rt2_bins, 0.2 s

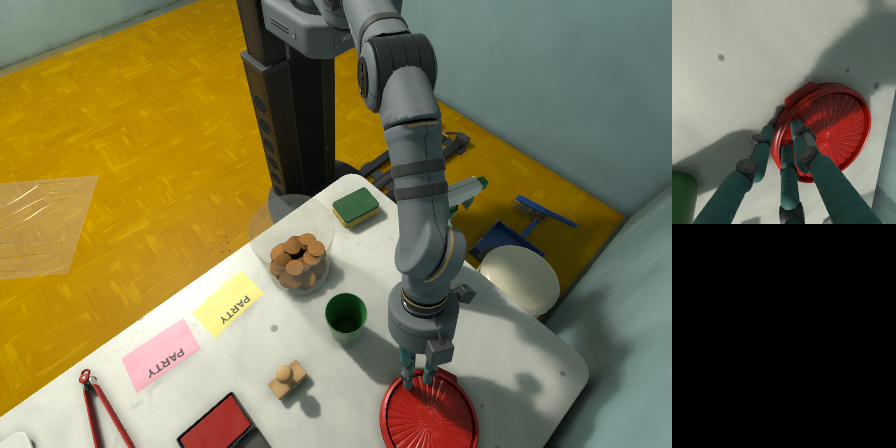R 716 -372 27, 30 -17 -94, 83 53 17, 26. Camera 711 -557 710, -40 36 -84, 67 74 0

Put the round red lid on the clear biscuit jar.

0 127 128 133 128 128 128 255
